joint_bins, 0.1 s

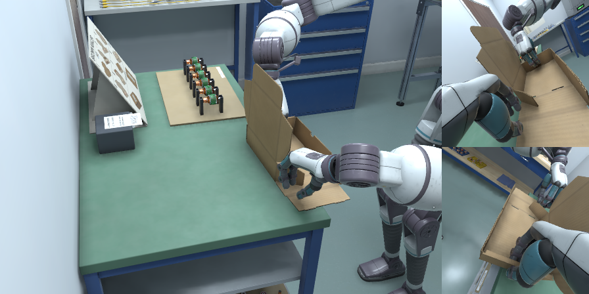R joints 70 35 -73 98 73 -70 -27, 628 -42 916, 1 -24 -97, 12 96 -24, 4, tips 24 38 154, 33 61 151, 11 65 152. L joints 31 33 -8 92 80 -75 -58, 676 257 921, 14 -27 -95, -38 87 -31, 22, tips 21 -37 153, 34 -79 155, 9 -79 154. Torso joints 552. Base. Camera 1107 1102 1656, -22 -81 -55, -96 26 0

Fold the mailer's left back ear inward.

128 128 128 128 127 128 131 0 128 128 128 128 128 128 128 128 128 129 127 127 127 123 129 139 48 128 128 128 128 128 128 128 128 128 128 128 128 128
